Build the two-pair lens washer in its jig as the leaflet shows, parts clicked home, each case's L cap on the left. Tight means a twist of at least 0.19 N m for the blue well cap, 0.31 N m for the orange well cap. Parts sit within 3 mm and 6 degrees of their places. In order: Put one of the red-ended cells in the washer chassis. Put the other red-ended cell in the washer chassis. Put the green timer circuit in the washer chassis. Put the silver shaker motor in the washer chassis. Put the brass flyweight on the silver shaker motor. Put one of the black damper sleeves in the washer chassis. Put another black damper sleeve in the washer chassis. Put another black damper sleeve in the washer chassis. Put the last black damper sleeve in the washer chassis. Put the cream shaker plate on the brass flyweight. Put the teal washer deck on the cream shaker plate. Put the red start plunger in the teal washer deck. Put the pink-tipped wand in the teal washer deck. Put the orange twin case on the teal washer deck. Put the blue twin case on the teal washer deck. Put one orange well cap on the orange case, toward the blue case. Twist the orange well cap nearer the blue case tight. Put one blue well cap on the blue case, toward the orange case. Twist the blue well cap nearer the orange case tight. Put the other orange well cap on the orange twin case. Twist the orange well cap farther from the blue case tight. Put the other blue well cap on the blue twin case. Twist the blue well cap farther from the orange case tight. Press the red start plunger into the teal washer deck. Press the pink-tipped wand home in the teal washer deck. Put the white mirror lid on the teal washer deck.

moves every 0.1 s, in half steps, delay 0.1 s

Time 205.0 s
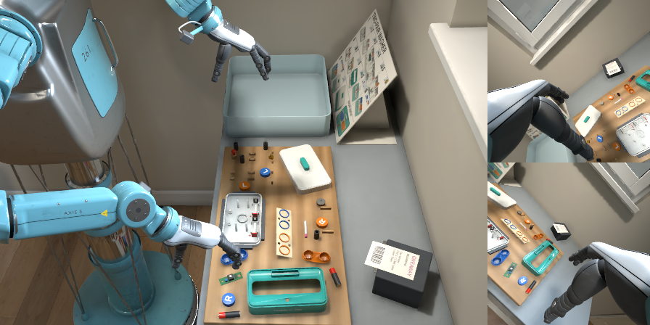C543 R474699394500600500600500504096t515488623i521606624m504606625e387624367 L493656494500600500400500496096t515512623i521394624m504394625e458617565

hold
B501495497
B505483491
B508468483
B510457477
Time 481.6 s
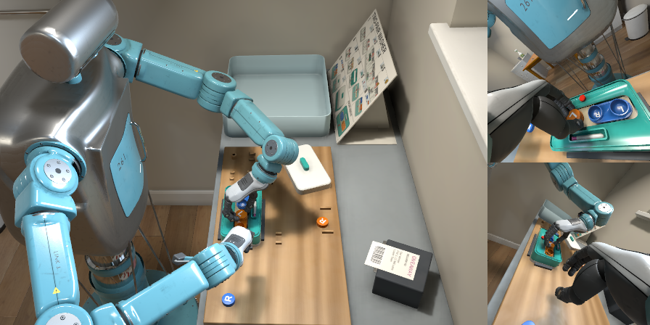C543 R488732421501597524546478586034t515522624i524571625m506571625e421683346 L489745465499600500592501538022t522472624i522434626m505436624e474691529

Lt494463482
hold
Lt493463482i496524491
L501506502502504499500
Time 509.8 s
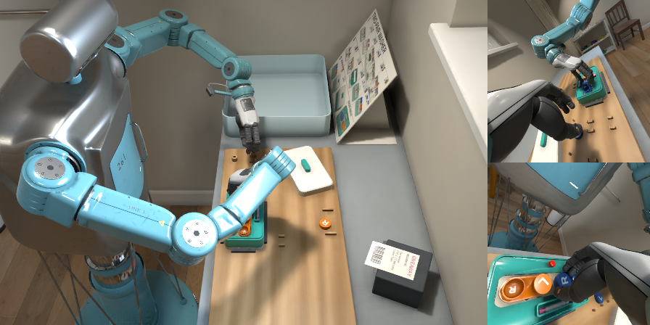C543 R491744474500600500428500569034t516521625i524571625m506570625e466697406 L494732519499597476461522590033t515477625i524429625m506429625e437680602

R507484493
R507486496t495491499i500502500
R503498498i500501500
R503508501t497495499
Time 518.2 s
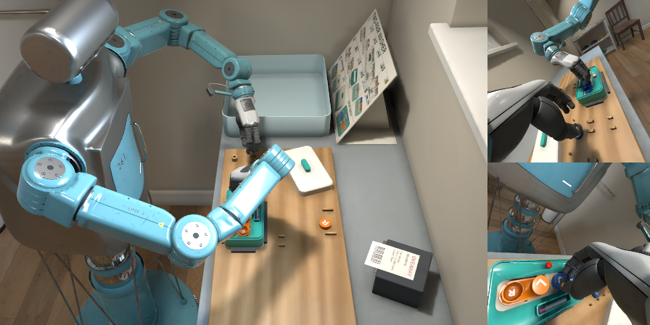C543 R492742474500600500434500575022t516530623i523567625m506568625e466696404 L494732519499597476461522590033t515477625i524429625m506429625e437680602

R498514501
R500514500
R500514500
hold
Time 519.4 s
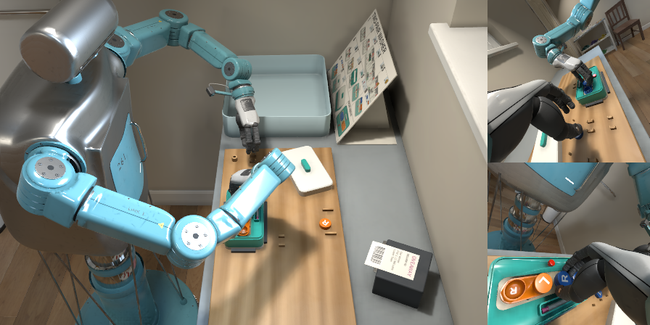C543 R491745474499600501431499572026t516527624i524569625m506568625e467696406 L494732519499597476461522590033t515477625i524429625m506429625e437680602

R502502499499478498500t503531487i498483494m499485494
R499502498499494498500t503536484i498480494m499483493
R499502498500518500500
R499502498500538500500t502535484i498480494m500483493
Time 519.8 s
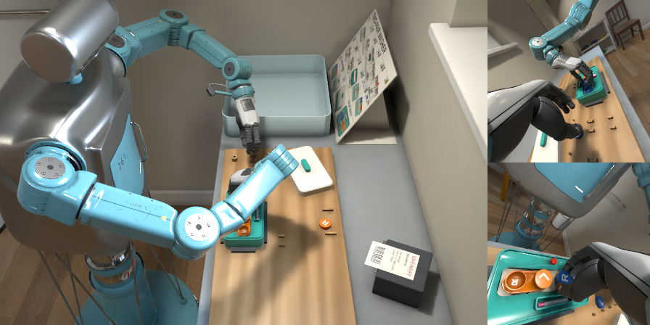C543 R491745474500600500424500565022t517530623i524568625m505566624e467696407 L494732519499597476461522590033t515477625i524429625m506429625e437680602

R499502498500546500500e486510454
R500502500500550500500
R500502500500550500500
R500502500500546500500
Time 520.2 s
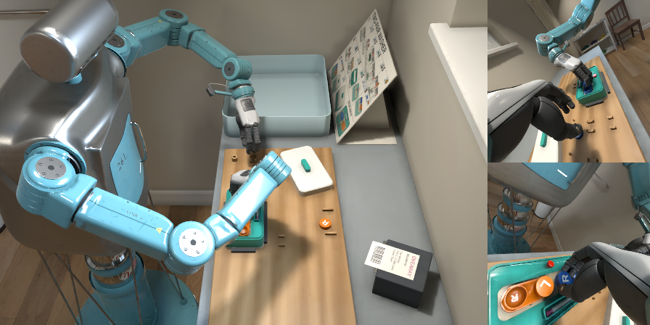C543 R491745474500600500450500586022t511530623i525566625m505566624e463698398 L494732519499597476461522589033t515477625i524429625m506429625e437680602

R501502502500530500500t510535484i496483494
Rt513535484m500482492
hold
Rt515536483
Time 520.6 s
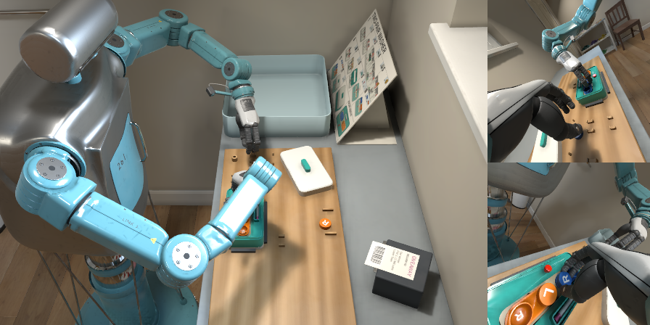C543 R491745474499600500465500594021t508530623i525565625m506567624e462699395 L494732519499597476461522590033t515477625i524429625m506429625e437680602

hold
hold
R500502500500516500500t515536483i496483494
R500502500500530500500
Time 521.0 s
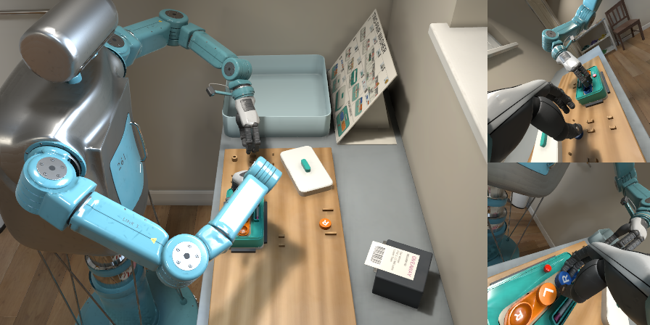C543 R491745474499600500466500594021t510530623i525565625m507567624e462700394 L494732519499597476461522590033t515477625i524429625m506429625e437680602

R501502502500524500500
Rt516537482
hold
hold
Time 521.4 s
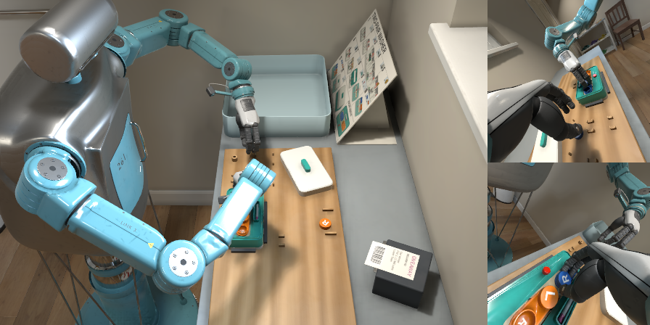C543 R491745474499600501478499598021t510529623i525565625m507567624e460700392 L494732519499597476461522590033t515477625i524429625m506429625e437680602

Rt517537482i495482493
hold
hold
R500502500500516500500
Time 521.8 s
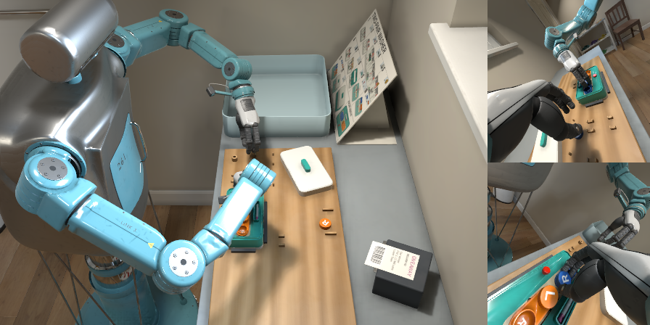C543 R491745474499600501478499598022t513529624i524566625m507566624e460700392 L494732519499597476461522590033t515477625i524429625m506429625e437680602

R500502500500526500500
R500502500500520500500
R498502501
Rt516537481
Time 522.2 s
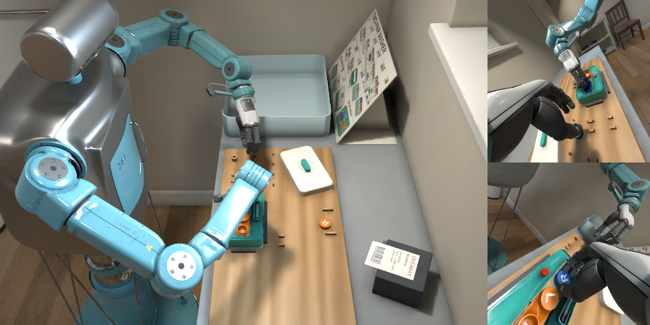C543 R491745474500600501489499599022t513529624i523567625m507566624e459701390 L494732519499597476461522589033t515477625i524429625m506429625e437680602

hold
hold
R498502501498470501500
R500502500498442501500t513529488i498484495m498487495
R498502501500456500500t503510498i499494499m499496499
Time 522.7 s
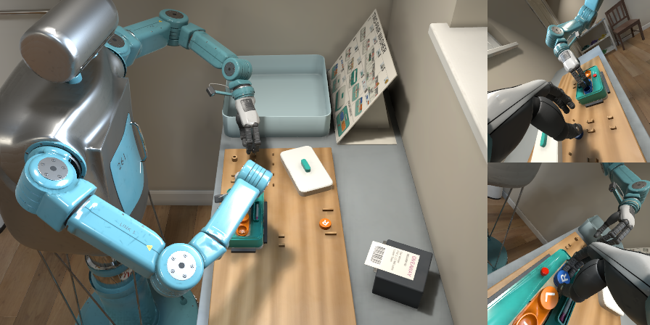C543 R492745474500600500475500597022t517529624i523568625m507565624e462700394 L494732519499597476461522590033t515477625i524429625m506429625e437680602

R497502499500482500500t495499500i500499500m501501500
R496502498t495499500i500500499m501503501
Ri500499499m501502500
R500498500498502501500i500500499m501502500
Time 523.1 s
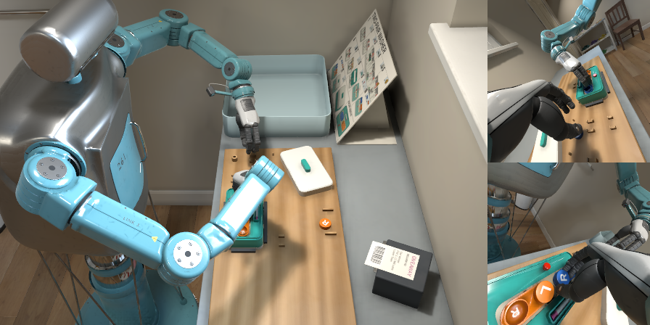C543 R491745474500600501462499592026t515527624i523569625m507566624e462699396 L494732519499597476461522590033t515477625i524429625m506429625e437680602

R500494500t498497499i500503500m501505500
R500488500m501506500
R500484500i500503500m500506500
R500488500t500499500i500501501
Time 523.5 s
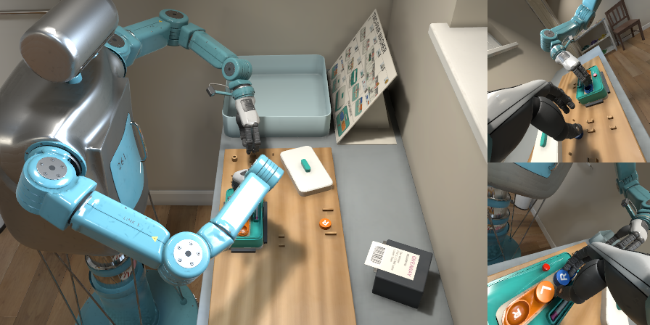C543 R491743474499600500462500593032t514524623i523572625m508570624e463698396 L494732519499597476461522590033t515477625i524429625m506429625e437680602

Rt501498501i500500501m499500501
Ri500498500m499498501
Rt501499501i501497500
Re504492495
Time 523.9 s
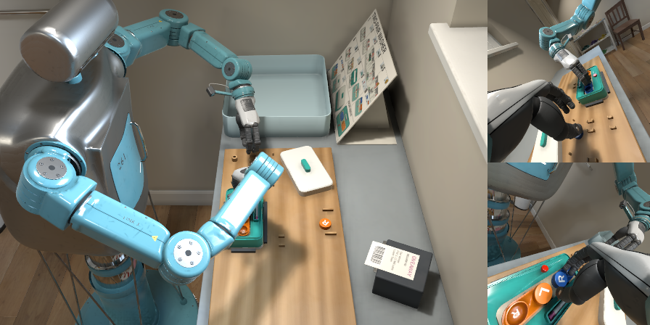C543 R491742474499600500462500593035t514522624i523572625m507571625e463698395 L494732519499597476461522590033t515477625i524429625m506429625e437680602

Re511474491
Re516458487
Re518450488
Re518448491
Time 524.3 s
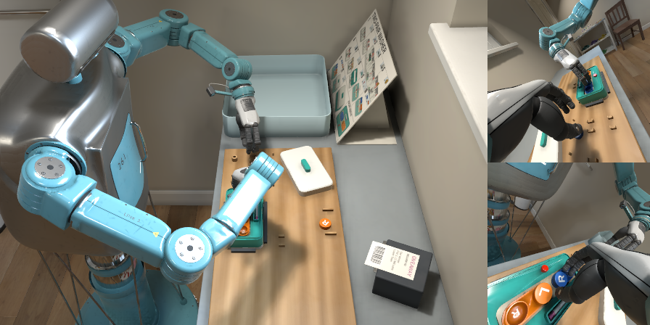C543 R491742474499600500462500593033t514522624i524571626m506571625e466690393 L494732519499597476461522590033t515477625i524429625m506429625e437680602

Re516448494
R500498500e515450497
Re512458499 L500500500
hold
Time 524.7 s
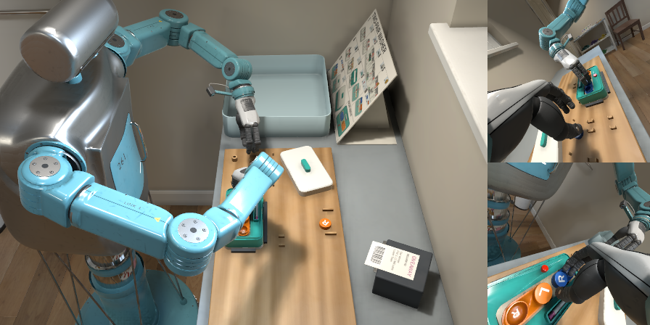C543 R491742474499600500463500593033t514522624i524570626m506571625e469680393 L494732519499597476461522590033t515477625i524429625m506429625e437680602

hold
hold
R518492498500510500500t501497500i500504500m500504500
R540484492500524500500
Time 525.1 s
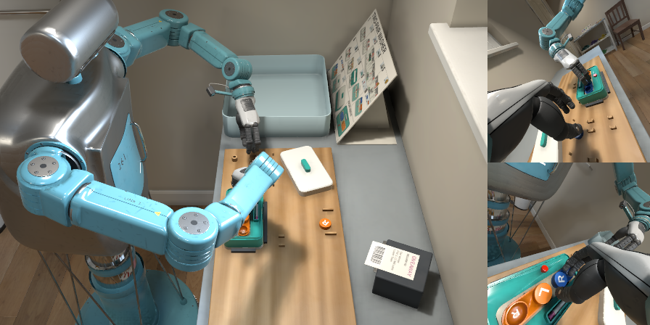C543 R492742474499600500463500593033t514522624i524571626m506571625e469679393 L494732519499597476461522590033t515477625i524429625m506429625e437680602

R572488486500546500500e501482490
R599496479501562497500e501482494
R614500477499570498500e501486502
R619498476500574500500e506486513
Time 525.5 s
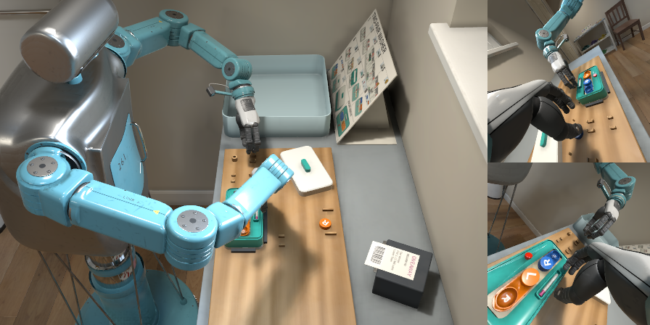C543 R509740470500600500499500600040t515519624i524574626m507575625e470676392 L494732519499597476461522589033t515477625i524429625m506429625e437680602

R619500476502576499500e509484521
R616500476501574497500
R604498479499566498500
R587500483499554498500
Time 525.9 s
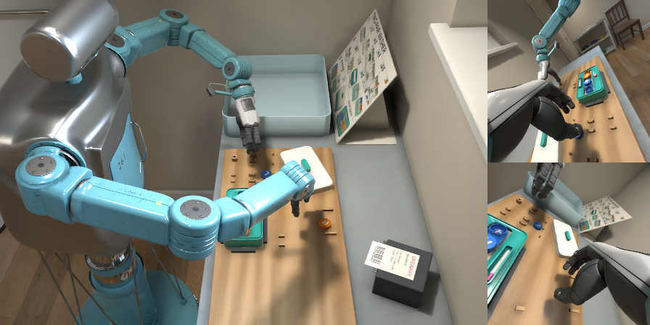C543 R534739465499600500551500586040t515519624i524574626m507575625e472673399 L494732519499597476461522590033t515477625i524429625m506429625e437680602

R564502488499540498500
R543500493499528498500
R522500497501516497500
R507500500
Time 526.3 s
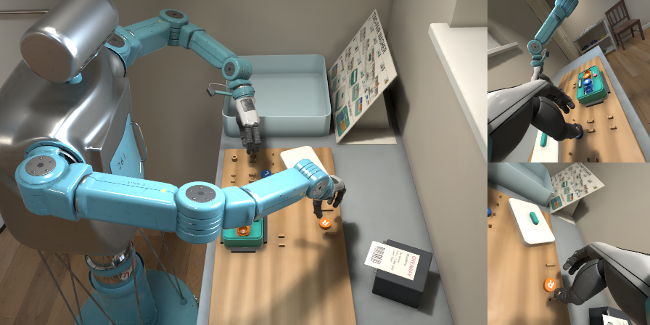C543 R546739463500600500572500569040t515519624i524574626m507575625e473673405 L494732519499597476461522590033t515477625i524429625m506429625e437680602

hold
hold
hold
R497526502498500501500
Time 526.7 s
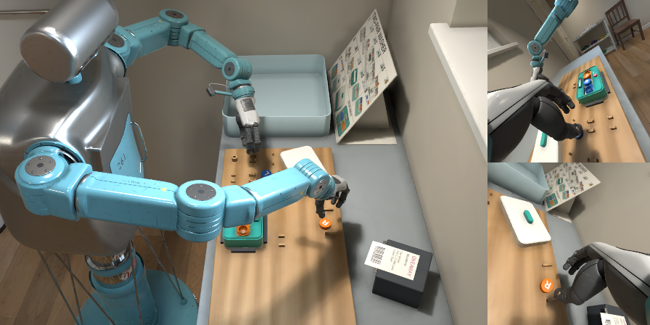C543 R546739463501600501573499568040t515519624i524574626m507575625e473673405 L494732519499597476461522590033t515477625i524429625m506429625e437680602

R496552505
R494562506
R496558505e497530521
R497546502
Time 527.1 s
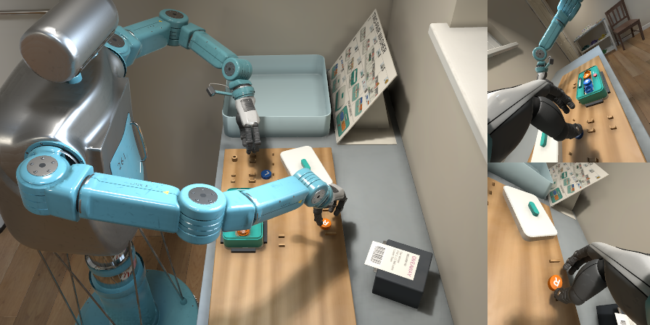C543 R545751464500600500573500568040t515519624i524574626m507575625e473680408 L494732519499597476461522590033t515477625i524429625m506429625e437680602

R498528501
R500514500
hold
hold
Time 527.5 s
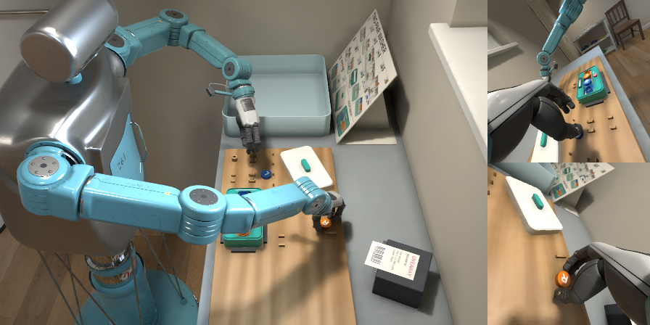C543 R545755464500600500573500568040t515519624i524574625m507575625e472682410 L494732519499597476461522590033t515477625i524429625m506429625e437680602

Rt500504500i500497500m500498500
Rt500506500i500495500m500495500
Ri500495500
Rt500505500i500494500m500495500
Rt500505500i500494500m500496500
Rt500505500i500494500m500496500
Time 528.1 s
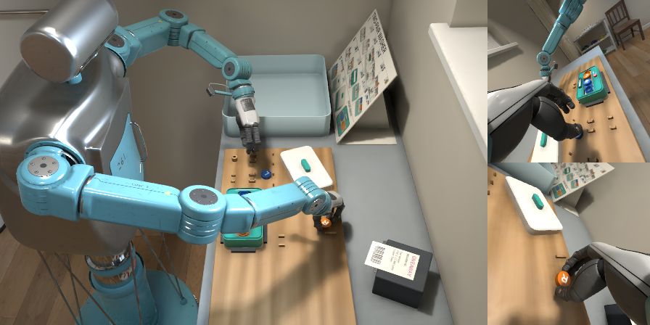C543 R545755464500600500573500568029t515525625i524568626m506569625e472682410 L494732519499597476461522589033t515477625i524429625m506429625e437680602

Rt500500499i500499500m500495501
Rt500499499m500495500
Rt500506499i499496499m500499499
Rt501513497i499493498m500499498
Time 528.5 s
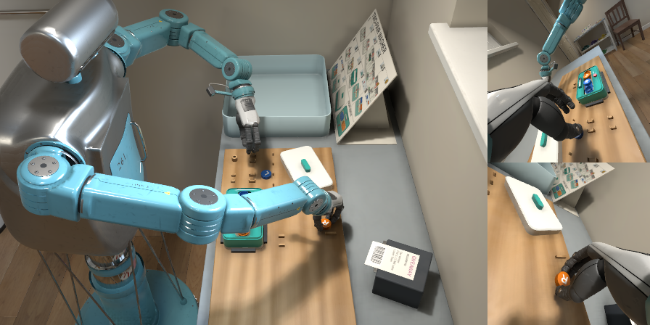C543 R545755464500600500573500568027t515523624i524567626m507565626e472682410 L494732519499597476461522589033t515477625i524429625m506429625e437680602

Rt501516497i499492498m500498498
Rt501513497m500496498
hold
Rt502514497i498491498m499494498
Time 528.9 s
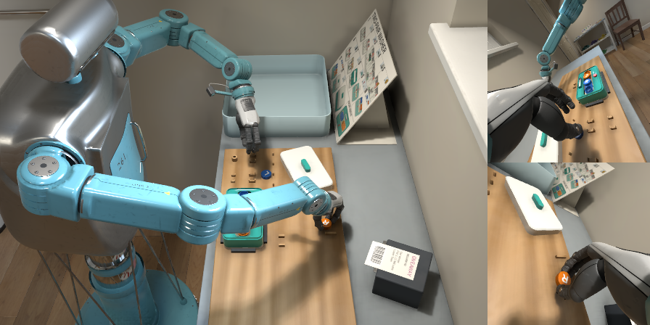C543 R545755464500600500573500568024t515527624i524566626m507566625e472682410 L494732519499597476461522590033t515477625i524429625m506429625e437680602

Rt502515496
Rt502517496i498490497m500493498
hold
R502498499
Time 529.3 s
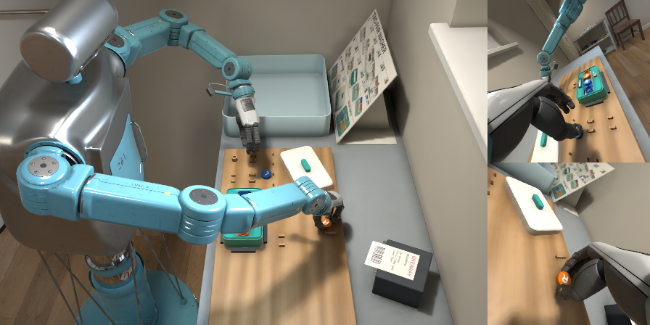C543 R545755464500600500573500568024t515527624i524566626m506566625e472682410 L494732519499597476461522590033t515477625i524429625m506429625e437680602

R500482500
R497458499
R483432497
R463422491498502501500
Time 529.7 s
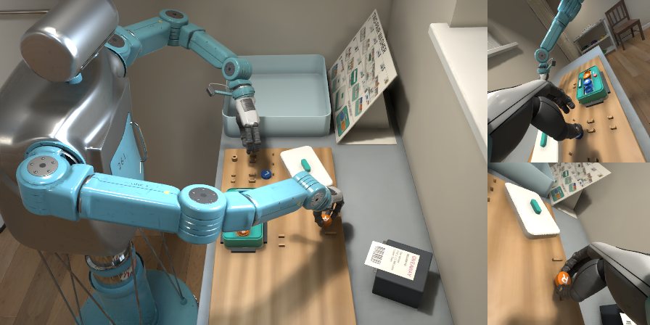C543 R544747464500600500573500568024t515527624i524566626m507566625e473676405 L494732519499597475461522589033t515477625i524429625m506429625e437680602

R432444485498504501500e493420428
R403478481500506500500
R386496477501506502500
R383500477501506502500
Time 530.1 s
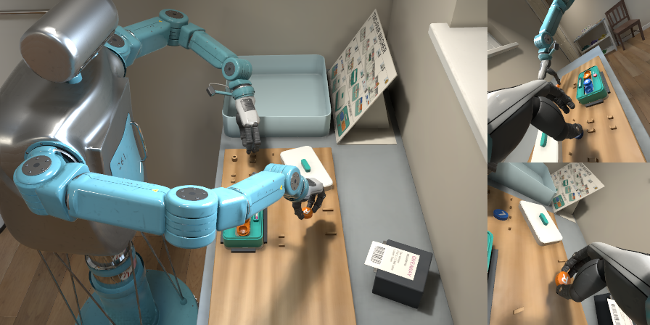C543 R525739460501600499575500566024t515527624i524566626m507566625e470662389 L494732519499597475461522589033t515477625i524429625m506429625e437680602

R386502477499506503500
R387502479499506503500
R394500482501506502500
R404500482501506502500e472510454
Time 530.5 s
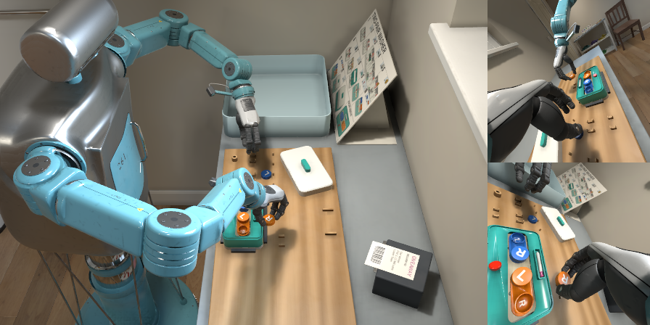C543 R502739455500600499579500562024t515527624i524566626m507566625e463664375 L494732519499597475461522589033t515477625i524429625m506429625e437680602

R429508487
R457516493
R481512496
hold
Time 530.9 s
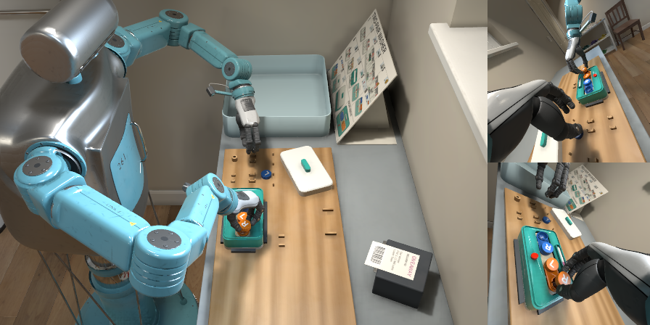C543 R491741453500600500579500561024t515527624i524566626m507566625e460666371 L494732519499597476461522590033t515477625i524429625m506429625e437680602

R500502500
hold
hold
hold
R498506501503502501500
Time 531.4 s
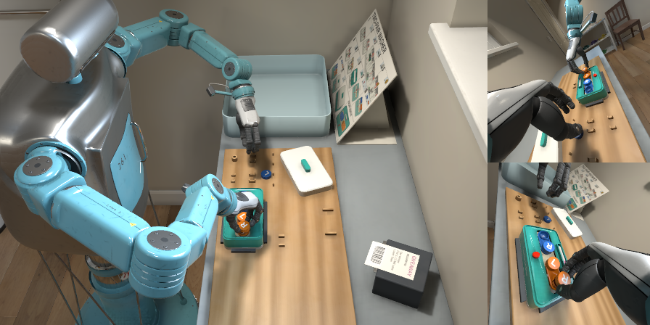C543 R491741453500600500579501561024t515527624i524566626m507566625e460666371 L494732519499597476461522590033t515477625i524429625m506429625e437680602

R494512502504502499500
R496514501504500499500
R498514501
hold
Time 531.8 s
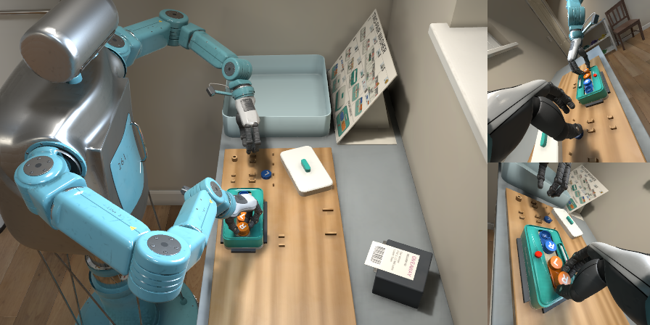C543 R490744453500600502580499560024t515527624i524566626m507566625e459669370 L494732519499597476461522590033t515477625i524429625m506429625e437680602

hold
R500502500
hold
R500502500500506500500
R500502500500532500500
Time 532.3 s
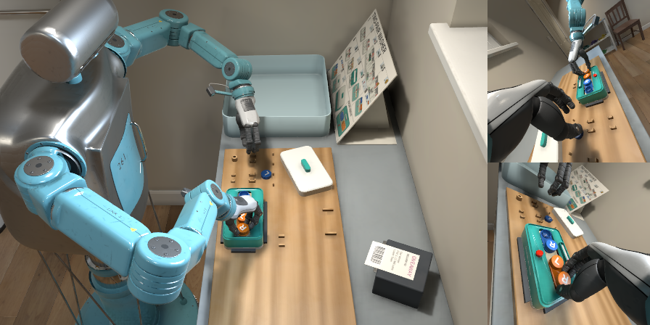C543 R490744453500600502580499560024t515527624i524566625m507565625e459670370 L494732519499597476461522590033t515477625i524429625m506429625e437680602

R500502500500562500500e514536529
R500502500500578500500
R501502502499582498500e529538558
R500502500499582498500t504517496i499491498
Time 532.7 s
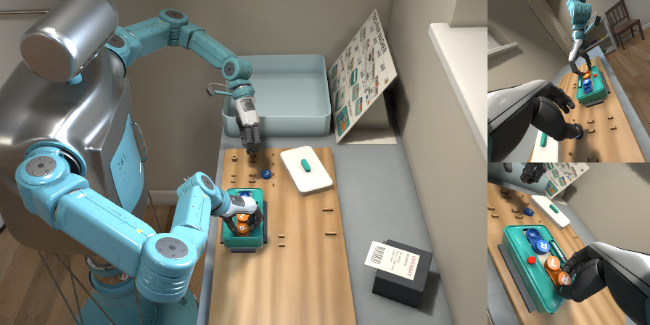C543 R490744453500600502598499519024t514527624i524565625m507566625e463677378 L494732519499597476461522590033t515477625i524429625m506429625e437680602

R500502500500582500500
R500502500500582500500e522538569
R501502502499580498500e520530573
R499502503497580499500e524508575
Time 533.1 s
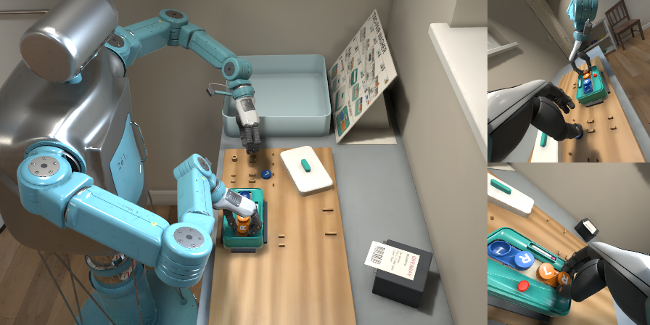C543 R490744453502600502592499461024t514527625i525565626m507565625e468685392 L494732519499597476461522590033t515477625i524429625m506429625e437680602

R499502503498576501500t503513497i499493498m499495498e525484570
R500502500500548500500t501504499i499498499m500498499e518476545
Rt500499500i500501500m500501500
R500502500500504500500t500499500i500501500e506484508
